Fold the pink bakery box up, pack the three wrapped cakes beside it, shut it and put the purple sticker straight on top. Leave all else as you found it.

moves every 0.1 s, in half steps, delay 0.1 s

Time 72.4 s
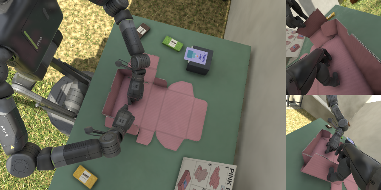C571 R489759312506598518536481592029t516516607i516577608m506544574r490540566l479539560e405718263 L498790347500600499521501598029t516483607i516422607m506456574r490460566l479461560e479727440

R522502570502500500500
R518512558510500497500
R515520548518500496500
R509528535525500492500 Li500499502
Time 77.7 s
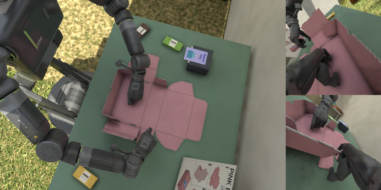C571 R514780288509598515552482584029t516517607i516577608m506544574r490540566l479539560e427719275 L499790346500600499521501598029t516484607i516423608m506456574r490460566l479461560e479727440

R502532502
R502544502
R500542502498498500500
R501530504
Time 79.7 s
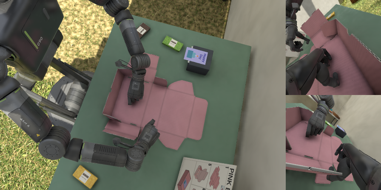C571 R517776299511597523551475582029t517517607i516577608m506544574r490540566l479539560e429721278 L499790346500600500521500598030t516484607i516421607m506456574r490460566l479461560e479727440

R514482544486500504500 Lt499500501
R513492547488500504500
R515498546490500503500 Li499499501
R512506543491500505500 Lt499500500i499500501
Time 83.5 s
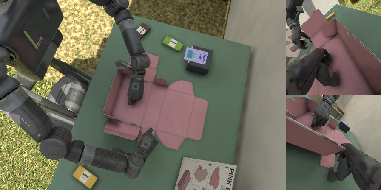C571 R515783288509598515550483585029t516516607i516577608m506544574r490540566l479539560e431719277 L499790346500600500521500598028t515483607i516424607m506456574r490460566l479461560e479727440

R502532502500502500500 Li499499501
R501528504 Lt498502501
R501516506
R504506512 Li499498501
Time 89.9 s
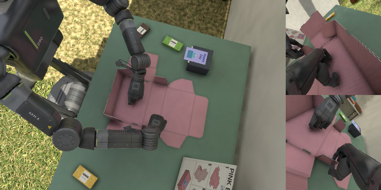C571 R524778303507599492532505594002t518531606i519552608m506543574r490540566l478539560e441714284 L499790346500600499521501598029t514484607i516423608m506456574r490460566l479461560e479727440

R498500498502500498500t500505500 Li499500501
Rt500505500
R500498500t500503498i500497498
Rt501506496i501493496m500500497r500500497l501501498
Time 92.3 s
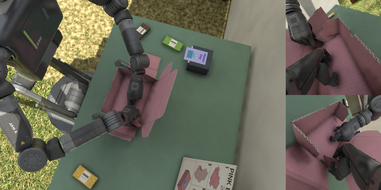C571 R499778311530592474532516593000t519535607i520550608m506546561r490542556l478542551e411721267 L498790346500600499521500598028t514482607i516423608m506456574r490460566l479461560e479727440

hold
R498518500 Lt499506501
R492520501
R490522501
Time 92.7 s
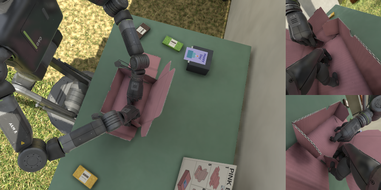C571 R498778312530592473532516593000t519535607i520550608m506546561r490542556l478542551e411721267 L498790346501600500521500598028t514483607i516422608m506456574r490460566l479461560e479727440

R492520501 Lt500506501
R492520503
R492520503
R494518503 Lt500506500
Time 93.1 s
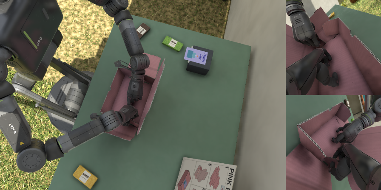C571 R496780312530592473532517593000t519535607i520550608m506546561r490542556l478542551e410722267 L498790346501600500521500598029t514483608i516422608m506456574r490460566l479461560e479727440

R496516501
R498514500
hold
Lt500506500
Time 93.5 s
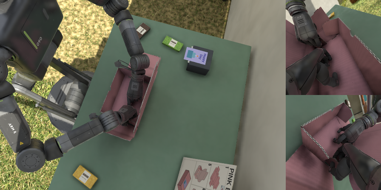C571 R495781312530592473532517593000t519535607i520549608m506546561r490542556l478542551e409722267 L498790346501600500522500598029t514483607i516422608m506456574r490460566l479461560e479727440

Lt501506500
hold
hold
L503472510t502498500i501505500
L503426510t502497499
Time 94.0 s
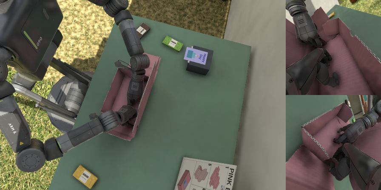C571 R495781312530592473532517593000t519535607i520549608m506546561r490542556l478542551e409722267 L498790346500600500522500598030t515485607i516422608m506456574r490460566l479461560e479727440

L505394505496498503500i500503500
L499394510496498503500t500497499i500503500e524462529
L500412528491494505500i500503499e513470549
L501432548485488508500t501491498i502510496m500500497r500500497l500499498
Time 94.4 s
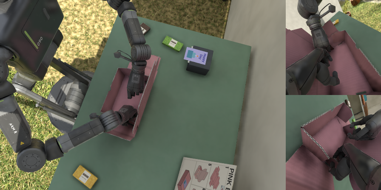C571 R496781312530592473532517593000t519535607i520549608m506546562r490542556l478542551e409722267 L498769348499600498520502598023t516480606i516427608m506456574r490460566l479461560e483721445

L500458573479484511500t501497500i500501500m500501500r499500500l501500500
L500474587475480512500t501497499i501504499m500500499r500500499l500500499
L500500597474478514500t500502501i499496502m500500502r500500501l500500501
L501518595476480514500r500500501
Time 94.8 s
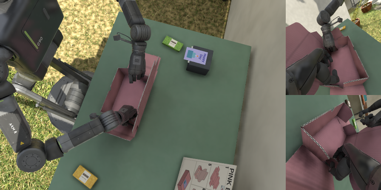C571 R496781313530592473532517593000t519535607i520549608m506546562r490542556l478542551e409722267 L498761363493598482507519598016t517475605i518433606m506457573r490460565l479461559e478719464

L502518560485488508500m500500501
L501508520
L500502500
hold
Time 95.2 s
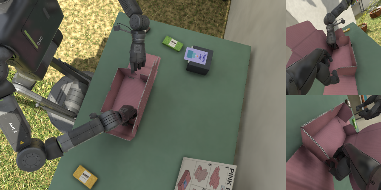C571 R496781313530592473532517593000t519535607i520549608m506546562r490542556l478542551e409722267 L498763374490595472498528596019t517477606i517429608m506456574r490460566l479461560e469718478

hold
hold
L500500500
Rt499514493r500501500 L498500500
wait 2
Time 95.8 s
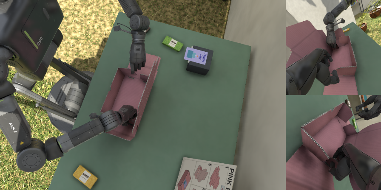C571 R496781313530592473532517593000t519535607i520549608m506546562r490543556l478542551e409722267 L498764374490596472498528596019t517477606i517429608m506456574r490460566l479461560e469718478

hold
L500518500t501495500i501505500
L502536500
L502544498i501505500
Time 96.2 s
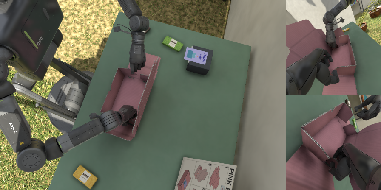C571 R495781313530592473532517593000t519535607i520549608m506546562r490543556l478542551e409722267 L498766374490596472499528596015t517475606i517432608m506457574r490460566l479461560e469718478

L500540498i500505500
L500532500t500499500i500505500
L500522500t500498500i500505500
Lt500497500i501505500
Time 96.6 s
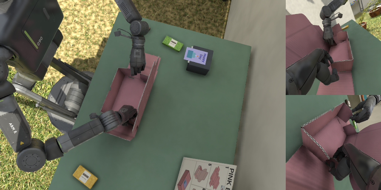C571 R496781313530592473532517593000t519535607i520549608m506546562r490543556l478542551e409722267 L498774374490596472498528596009t518471606i518438608m506457574r490460566l479461560e467722475

L500502500t500496500i501505500
Lt500496500i501505500
Lt500497500i500505500
Lt500497500i500505500
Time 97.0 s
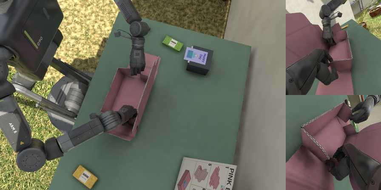C571 R496781313530592473532517593000t519535607i520549608m506546562r490543556l478542551e409722267 L498775373490596472498528596002t518467606i519444608m506457574r490460566l479461560e467723475

Lt500497500i500505500
Lt500497500
L502500498t500496500
L508506497t500499499i500502498
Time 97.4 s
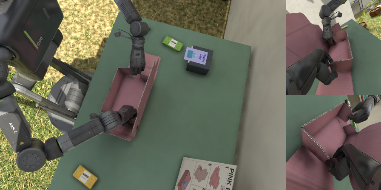C571 R496781313530592473532517593000t519535607i520549608m506546562r490543556l478542551e409722267 L498775373490596472498528596000t518464607i519448609m506457574r490460566l479461560e467722475

L513512494t501495496i502507495m500500498r500500498l500500498
L517516494t501492494i502511493m500500497r500500497
L517518494t501490494i502511493m500500497r500500497l501500497
L517520494t501489494i501511493m500500497r500500497
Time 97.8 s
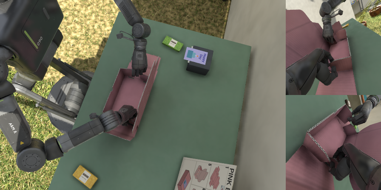C571 R495781313530592473532517593000t519535607i520549608m506546562r490543556l478542551e409722267 L501778372490596472499528596000t518464605i521449607m506456572r490460564l478461558e467724473

L515520494t500489495m500500497r500500497l501499498
L509516495m500500497r500500497l501499498
L508516497500498498500m500500497r500500497l500500498
L506516499m500500497l500500498
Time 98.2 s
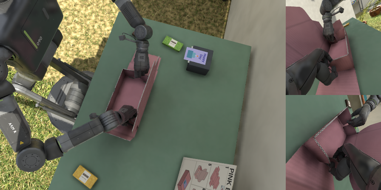C571 R495781312530592473532517593000t519535607i520549608m506546562r490543556l478542551e409722267 L503779371490595472499528596000t518464605i519449608m506456569r490460560l479460555e468725470

Lm500500497r500499497l500500498
hold
Lm500500497l500499498
hold
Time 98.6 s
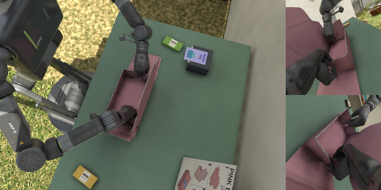C571 R495781312530592473532517593000t519535607i520549608m506546562r490543556l478542551e409722267 L504780371492595471500529596000t518464605i519449609m506456565r490459558l478460553e468725470

R500504500t499508496i501493495 Lm500499498r500499498
R500502500t500501500i500499500m500500501
R502498500t500499500i500501500
R502496498t500498500i500502500
R502490500t500498499i500502500
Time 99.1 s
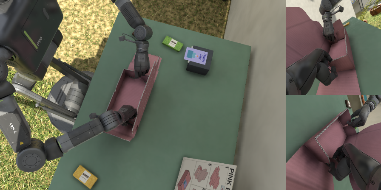C571 R495781313529592473532517593000t519534607i520550608m506547562r490543556l478542551e409722267 L504780371492595471500529596000t517464605i519449609m506455563r490458557l478459552e468725470

R502478500t500497500i499503501m500500499
R502462500t499493500i498511500m500498504r500498503l500499501
R502442500t499489500i498516500m500499506r500497504l501497503
R497424494502502502500t497488500i498517499m500498508r500498506l501498505
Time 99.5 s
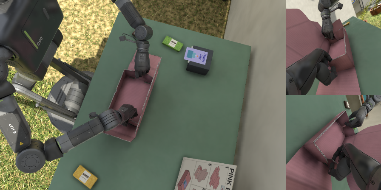C571 R495777313529592473532517593006t519529607i519555609m506546563r490543557l478541552e409720266 L504780371492596472499528596000t517463605i519449609m506455563r490458556l478459551e468725470

R492408483511504505500t498493500m500499507r500500504
R486404474517504508500t499499499r500500503l500500502 Lt502490496i503512491r500499499l500499500
R481416464521504509500t500503499m500500503r500500502l500500502
R473436455526504511500m500500502r500500502
